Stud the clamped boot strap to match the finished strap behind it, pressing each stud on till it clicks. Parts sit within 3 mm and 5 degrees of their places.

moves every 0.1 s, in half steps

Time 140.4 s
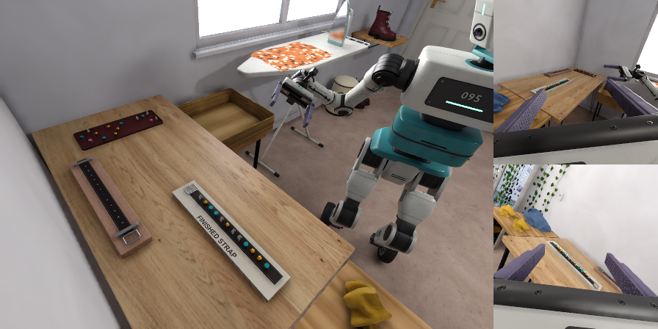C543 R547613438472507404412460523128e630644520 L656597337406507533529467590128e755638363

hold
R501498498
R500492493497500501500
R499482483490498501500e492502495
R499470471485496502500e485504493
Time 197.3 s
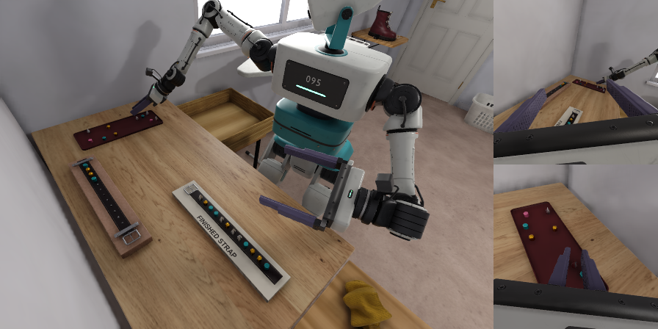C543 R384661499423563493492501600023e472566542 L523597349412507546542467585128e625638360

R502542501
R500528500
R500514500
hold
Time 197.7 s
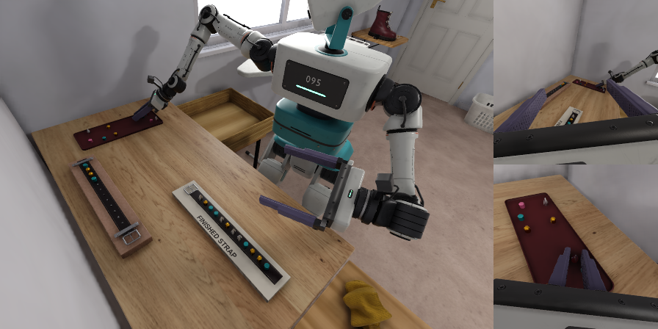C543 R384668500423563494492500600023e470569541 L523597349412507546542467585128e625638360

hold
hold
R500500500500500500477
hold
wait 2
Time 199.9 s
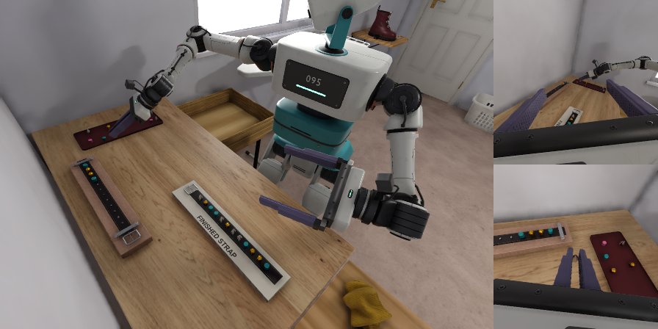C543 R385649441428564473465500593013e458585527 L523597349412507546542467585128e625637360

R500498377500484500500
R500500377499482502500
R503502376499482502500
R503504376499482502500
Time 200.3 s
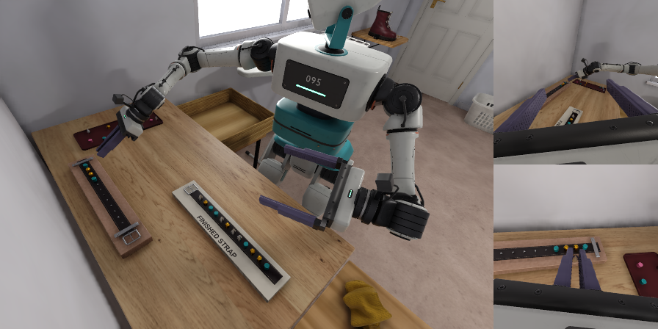C543 R386649410433564463451499587013e452600509 L523597349412507546542467585128e625637360

R502510385497484501500
R501518401497486501500
R502524430500490500500
R503530466500494500500
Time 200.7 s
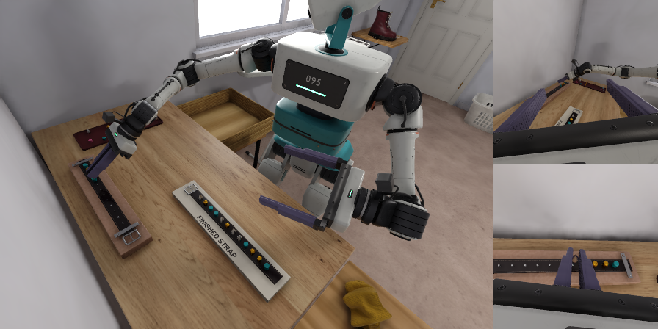C543 R386653391436564457444500583013e451607492 L523597349412507546542467585128e625637360

R501524491
R500512500
hold
hold
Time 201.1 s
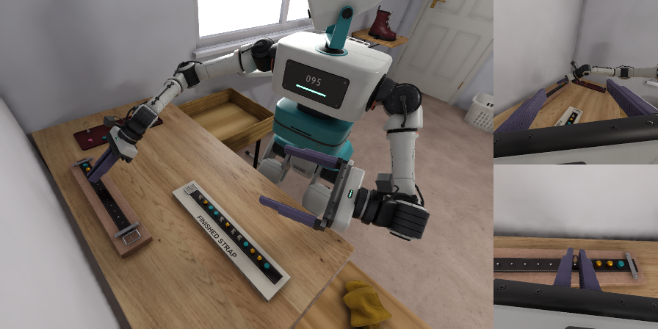C543 R386656390437564456443500582013e451609491 L523597349412507546542467585128e625637360

R500508504
R500518507
R500522507
R499520502
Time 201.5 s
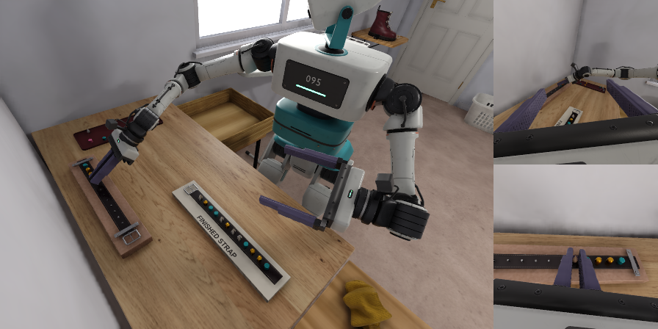C543 R386659391437564456443500582013e451610492 L523597349412507546542467585128e625637360

R500516500
R500514500
R500512500
R502512501
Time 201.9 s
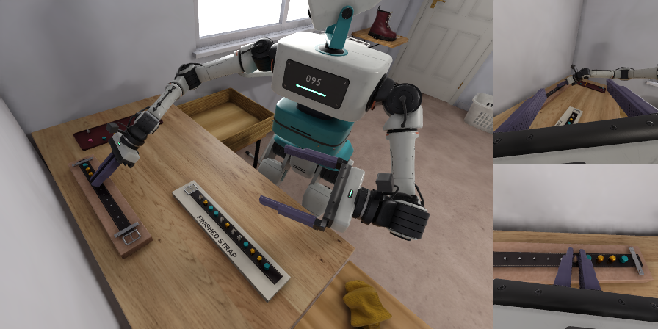C543 R386662391437563456443500582013e452611492 L523597349412507546542467585128e625637360

hold
R502508501
hold
hold
R500502500500500500500
hold
hold
hold
R500500500
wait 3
R500500500500500500510
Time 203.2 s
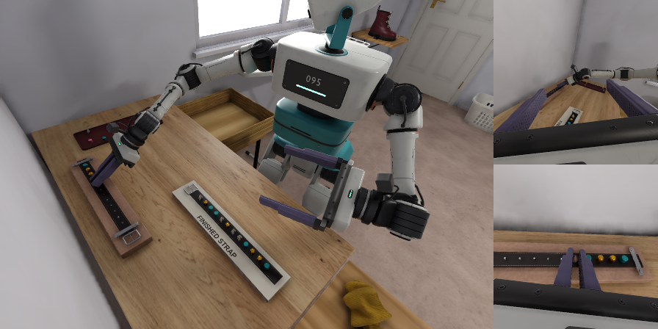C543 R386662391436563456443500582013e452611492 L523597349412507546542467585128e625637360

R500500500500500500505
hold
hold
hold
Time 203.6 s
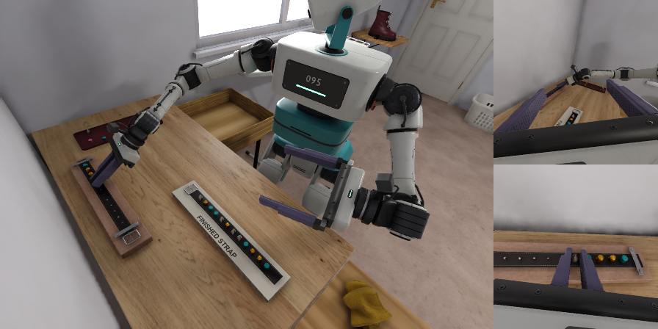C543 R386662391436563456443500582018e452611492 L523597349412507546542467585128e625637360

hold
R500500500501500498500
R500502500506500490500
R500500500512500484500
R500496500516500479500
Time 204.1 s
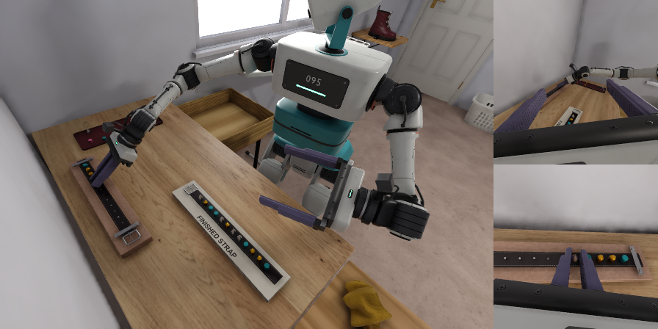C543 R386662391441569459443500582018e451609489 L523597349412507546542467585128e625637360

R500494500519500474500
R500490500520500472500
R500490500520500472500
R500490500518500471500
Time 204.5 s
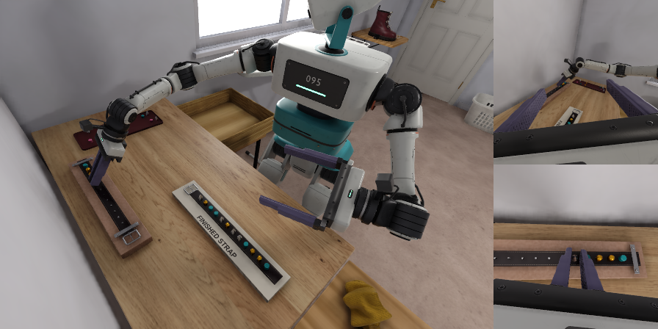C543 R386660391457585470443500582018e450604478 L523597349412507546542467585128e625637360

R501490498517500473500
R501492498517500477500
R502494501512500484500
hold
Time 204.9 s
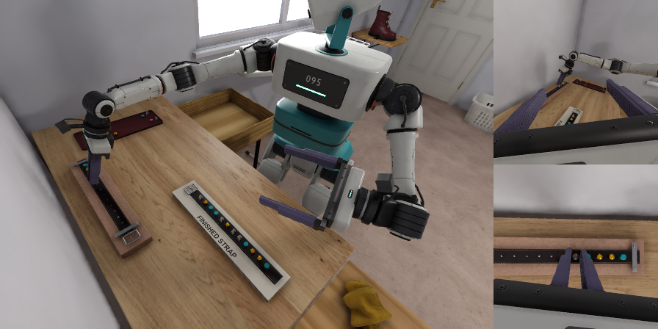C543 R387658391473594480443500582018e452598463 L523597349412507546542467585128e625637360

R499500502501502498500
hold
R498500499502500501482
hold
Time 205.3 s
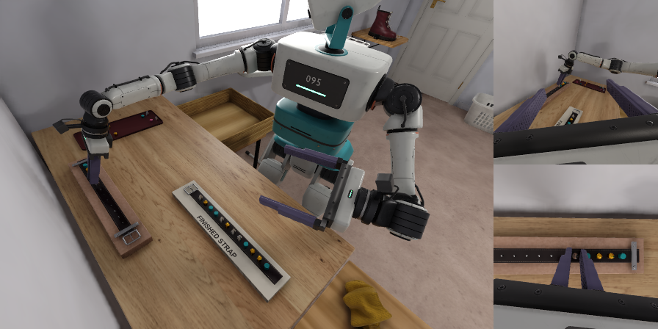C543 R386658391473595482443500582018e452598461 L523597349412507546542467585128e625637360

R499500502500500500500
hold
R500502500
R500508500
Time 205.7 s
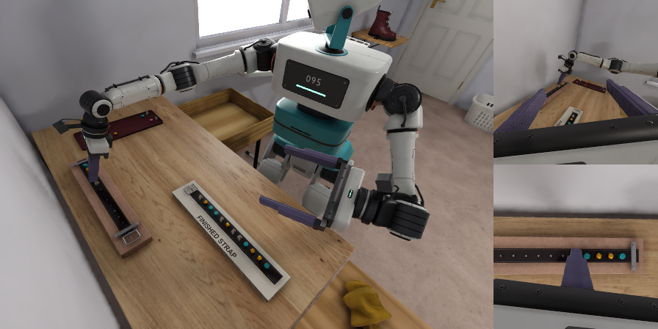C543 R386658391473595482443500582000e452598461 L523597349412507546542467585128e625637360

R501516503501500498500
R502522504502500497500
R501532506503500495500
R503538507
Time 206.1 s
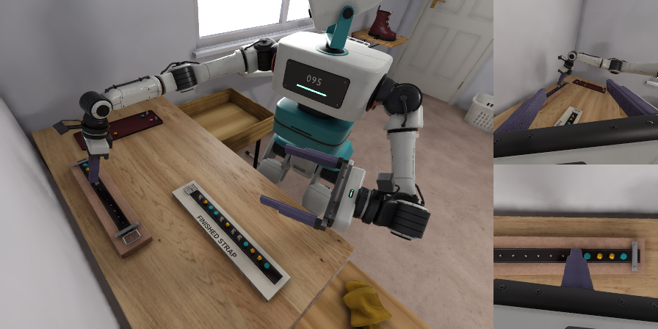C543 R386659391474595481443501582000e452598460 L523597349412507546542468585128e625637360

R504542509505500496500
R504544509
hold
hold
R503536507
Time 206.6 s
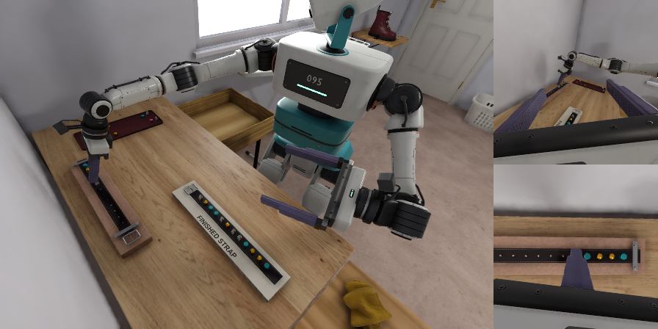C543 R386659391474595481443501582000e452598460 L524597349412507546542468585128e625637360

R501528506504500498500
R501514503502500501500
R500500500499500502500
R500484500
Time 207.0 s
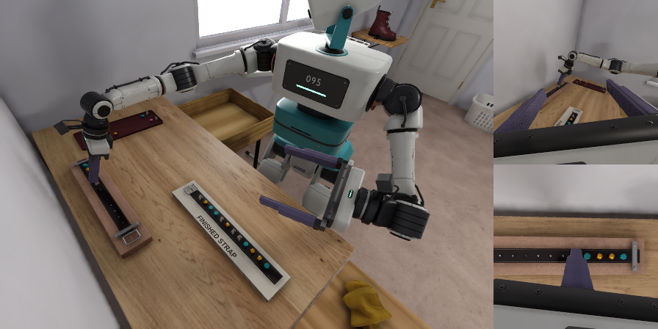C543 R386659391473595481443500582000e452598462 L523597349412507546542467585128e625638360

R497466505500502500500
R481458533497506505500
R464464565492512512523
R448478593489518517500
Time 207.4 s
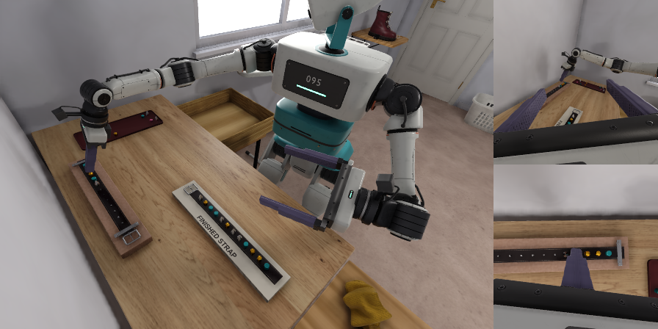C543 R382651398468593480447500585000e449597471 L523597349412507546542467585128e625637360

R440488606488520519500
R438494612489520521500
R438496612490520522500
R438498612492522521500e509486591
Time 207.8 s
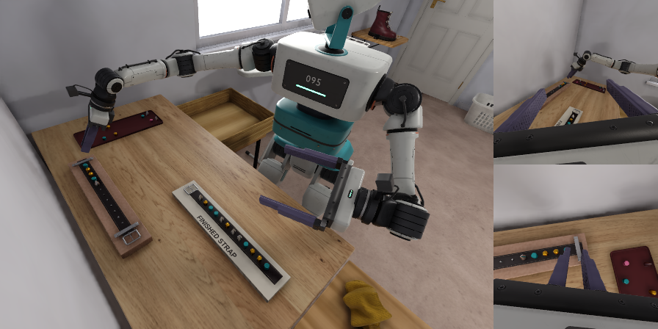C543 R368649422450584479461500592023e448599495 L523597349412507546542467585128e625637360

R438498612492522521500
R438500612492520523500
R439502611494520525500
R439510611495522523500
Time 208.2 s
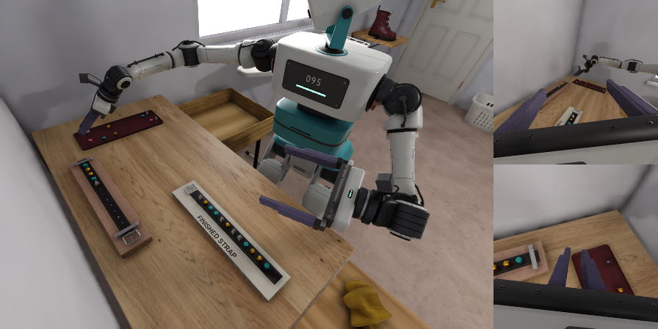C543 R355649447433573484476500597023e452595512 L523597349412507546542467585128e625637360

R441520607496520521500
R451540592497518519500
R461558572499514516500
R477560540501508510500
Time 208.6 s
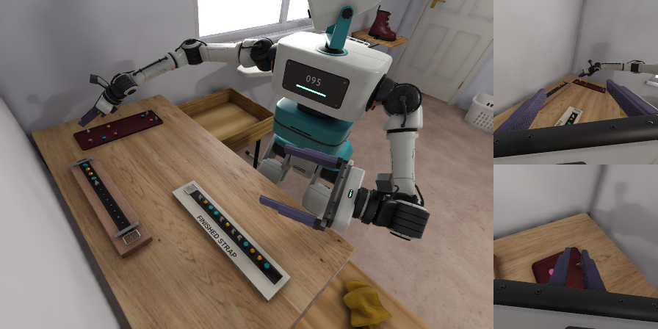C543 R343657468422562492489500599023e454596517 L523597349412507546542467585128e625637360

R494552513
R502540501
R500530500
R501516498
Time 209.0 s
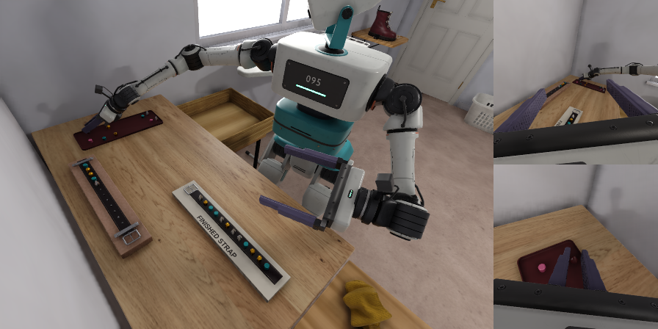C543 R342667469421561493491500600023e454600515 L523597349412507546542467585128e625637360

hold
hold
hold
R497500501
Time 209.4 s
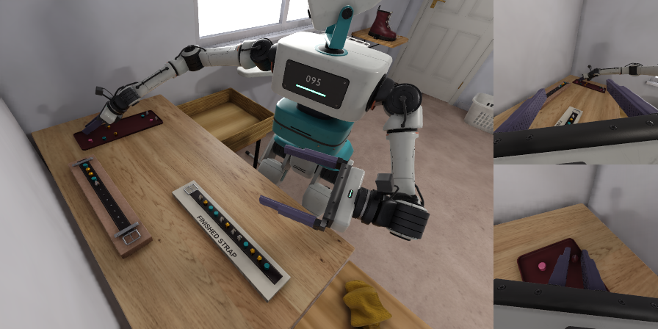C543 R343667469421561493491500600023e454600514 L523597349412507546542467585128e625637360

R496500500500500500477
hold
R500500500
hold
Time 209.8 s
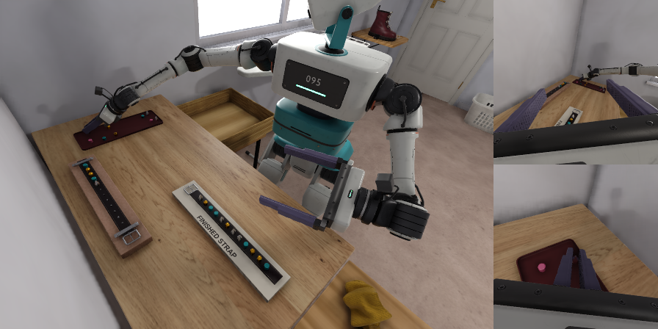C543 R342667469421561493491500600013e454601514 L523597349412507546542467585128e625637360

hold
hold
R500496500
R500484500
R501466498
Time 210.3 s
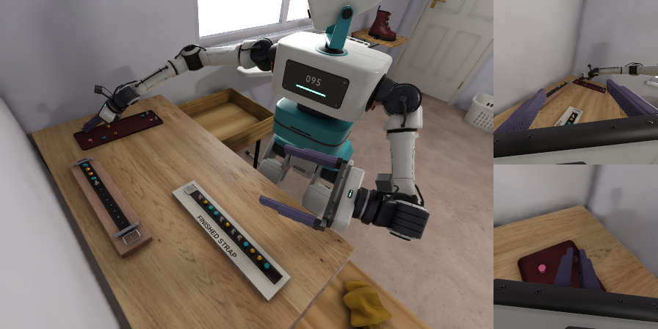C543 R342665469421561493491500600013e454600515 L523597349412507546542467585128e625637360

R506442487500498500500
R518428469500494500500
R534438439498488499500
R550456411500482500500
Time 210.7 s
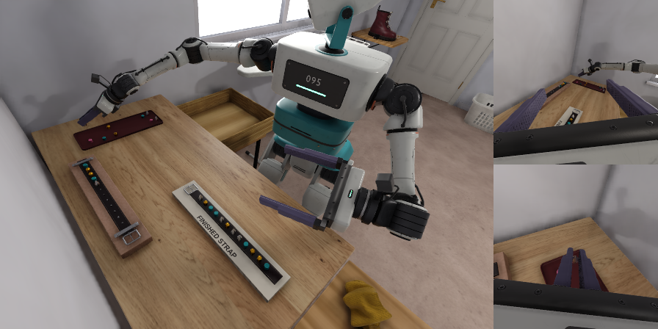C543 R348651459422561487484500599012e454594518 L523597349412507546542467585128e625637360

R558474397500480500500
R561486392500480500500
R563496390500480500500
R560500391500480500500
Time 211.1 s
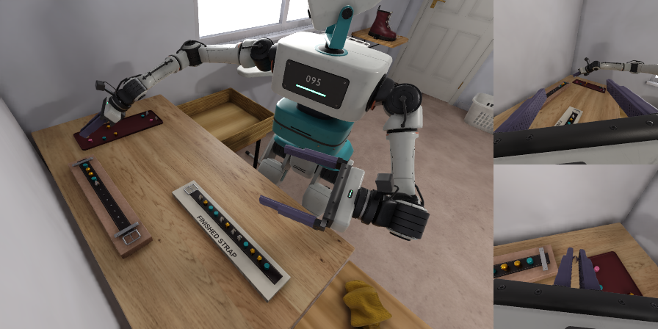C543 R362649435424561476469499595012e453596515 L523597349412507546542467585128e625637360

R560500391498480499500
R561500392498478499500
R563500390500478500500
R561502392500480500500e491516451
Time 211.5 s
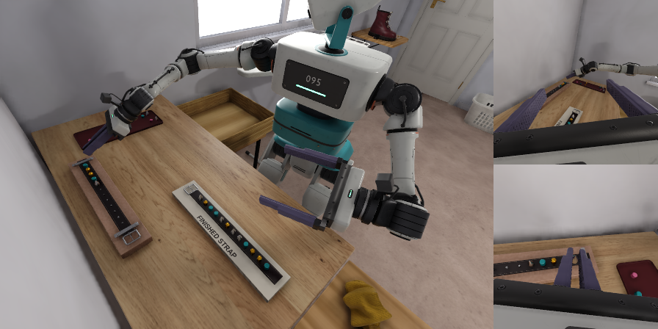C543 R376649411429561464454500589012e451601507 L523597349412507546542467585128e625637360

R561504392500480500500e492518445
R560506394500480500500
R556512405500480500500
R545518422500484500500
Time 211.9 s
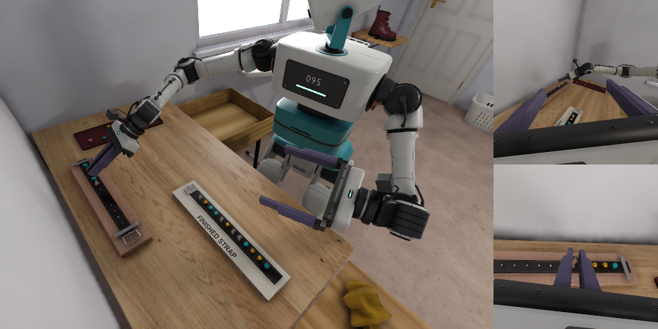C543 R388651389435561454442499581012e450606494 L523597349412507546542467585128e625637360

R527524453498490499500
R512526481
R502518497
R501506498
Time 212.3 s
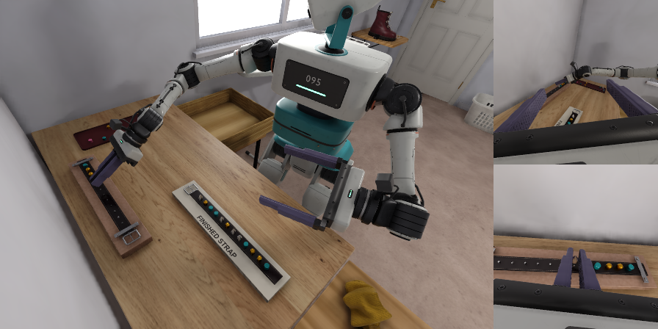C543 R391655385437561452439500580012e451609490 L523597349412507546542467585128e625637360

hold
R500500500
hold
R498508503
R498516506
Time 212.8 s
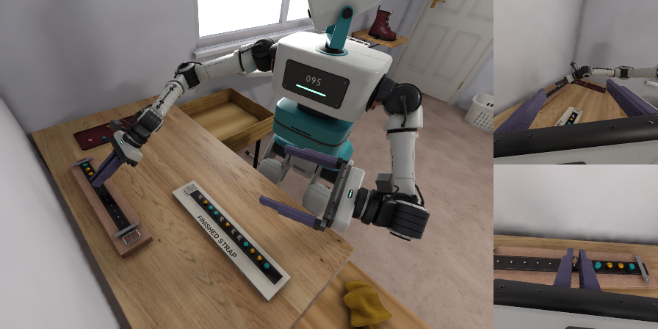C543 R391656385437561452439500580012e451609490 L523597349412507546542467585128e625637360

R500522504
R499522502
R500518500
R500512500
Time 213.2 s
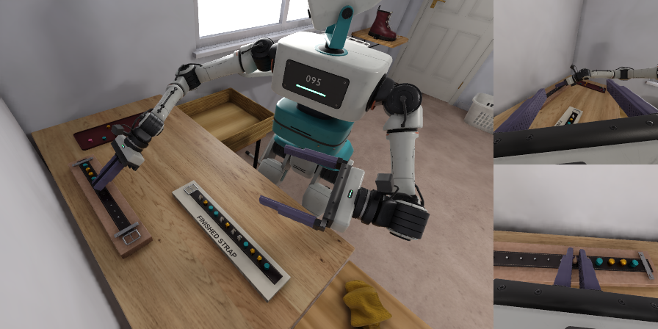C543 R391660386437561452439500580012e452611490 L523597349412507546542467585128e625637360

R500510500
R502510501
R502510501
hold
hold
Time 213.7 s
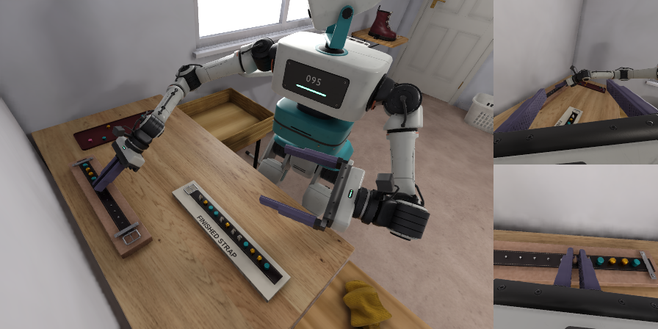C543 R391661385436560452439500580012e452611490 L523597349412507546542467585128e625637360

R500500500500500500500
hold
hold
hold
R500502500500500500510
R500502500500500500506
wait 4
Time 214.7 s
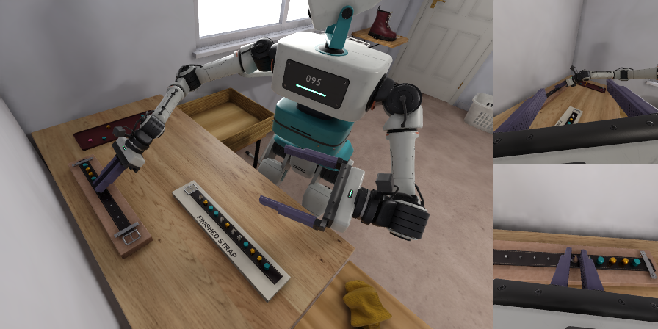C543 R391662385437560452439500580018e452612490 L523597349412507546542467585128e625637360

hold
R500498500506500494500
R499498502512500484500
R499496502517500477500
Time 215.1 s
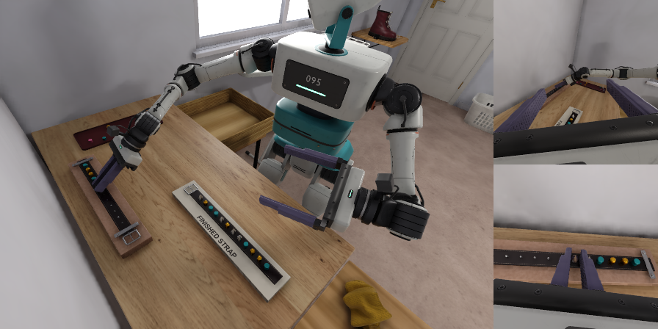C543 R391661386442568456439500580018e451610488 L523597349412507546542467585128e625637360

R499494502519500474500
R500492500522500473500
R500492500523500472500
R501494498523500472500
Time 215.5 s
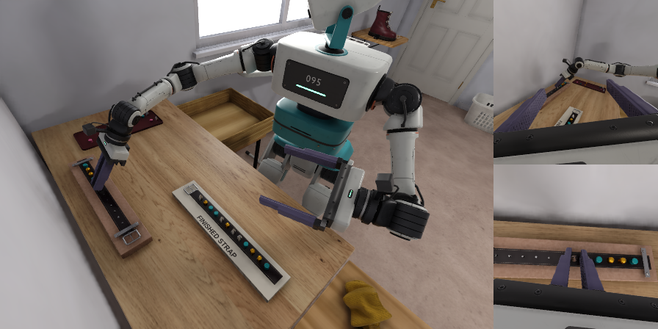C543 R390660386458585468439500580018e450604477 L523597349412507546542467585128e625637360

R503494499521500471500
R503494499518500476500
R502494501515500481500
R501496503509502489500
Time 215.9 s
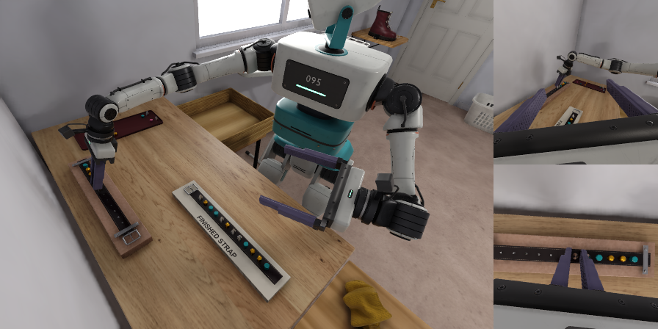C543 R391659386474594479439501579018e452598462 L523597349412507546542467585128e625637360

hold
hold
R497502501500500500482
hold
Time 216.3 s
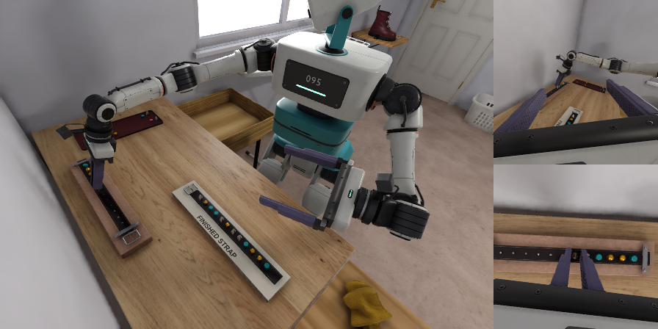C543 R391659386474595480440500580018e452598460 L523597349412507546542467585128e625637360

hold
hold
R500500500
R500506500
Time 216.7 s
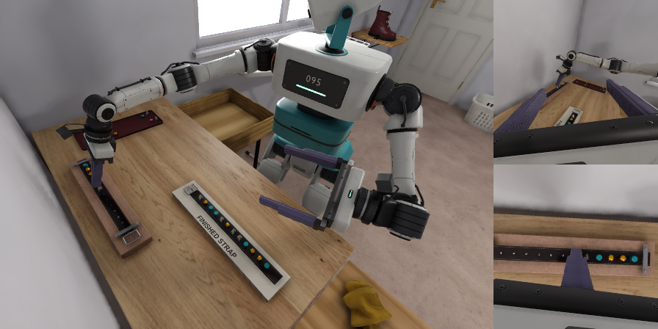C543 R391659386474595480440500580000e452598460 L523597349412507546542467585128e625637360

R501514503501500498500
R501520506504500498500
R501530506505500496500
R503538507
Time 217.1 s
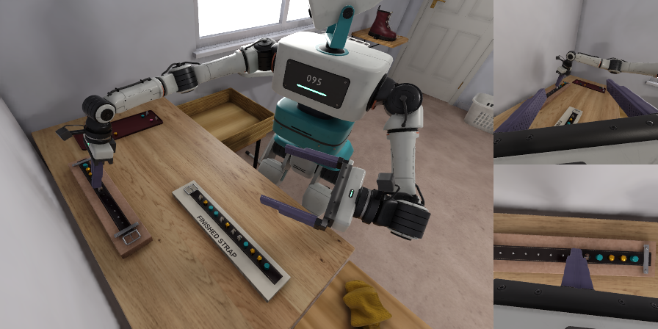C543 R391659386475595481440500580000e453598458 L523597349412507546542468585128e625637360

R502542508505500496500
R502544508
hold
hold
R502536508
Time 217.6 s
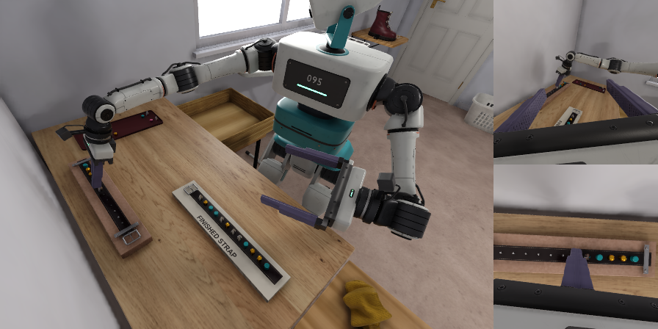C543 R391659386475595481440500580000e453598458 L524597349412507546542468585128e625637360

R501528506504500498500
R501516503500500500500
R499502502499500502500
R500486500
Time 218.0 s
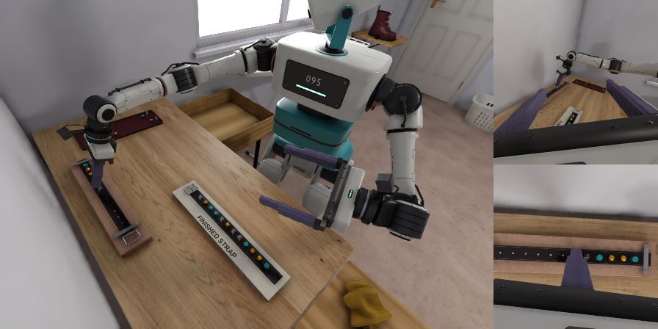C543 R391659386474595481439500580000e453598460 L523597349412507546542467585128e625638360

R498470506499502502500
R490460531497506505500
R478464564495512508523
R467474593491516514500
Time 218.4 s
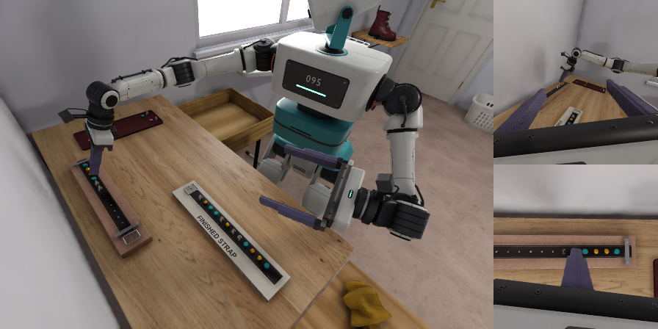C543 R388651395468592479445499583000e449597469 L523597349412507546542467585128e625637360

R462484611490520515500
R460492619489522517500
R461498617489522517500
R461498617491522518500
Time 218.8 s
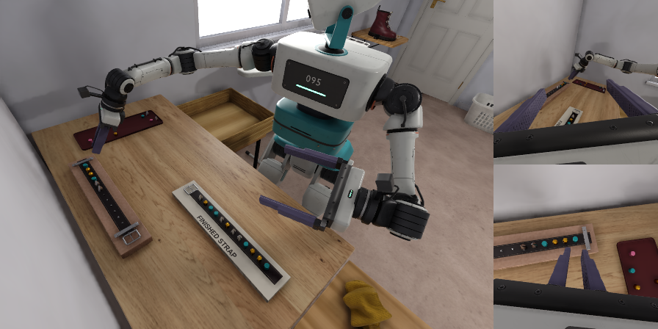C543 R379649422452585479460500592023e449598498 L523597349412507546542467585128e625637360

R461498617494522517500
R461500617494522517500
R459500616494522520500
R460502619495520518500
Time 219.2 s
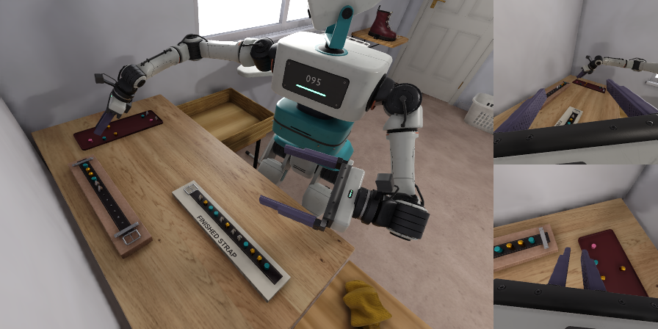C543 R370649448437576484476500597023e454591518 L523597349412507546542467585128e625637360

R461504617495520518500
R461512617497522519500
R464524612499522521500
R469544594499518516500
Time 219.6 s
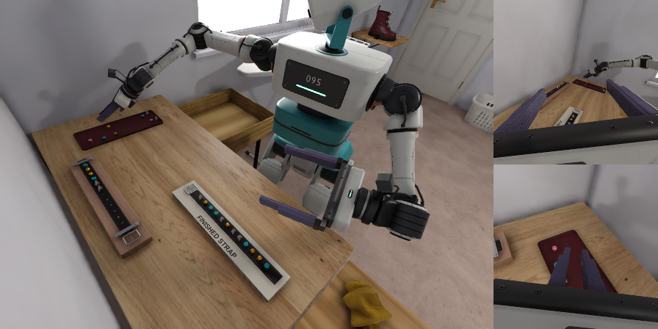C543 R362652471426566492490500599023e459583529 L523597349412507546542467585128e625637360

R477560570500514512500
R487562539500508507500
R497554512
R502540501
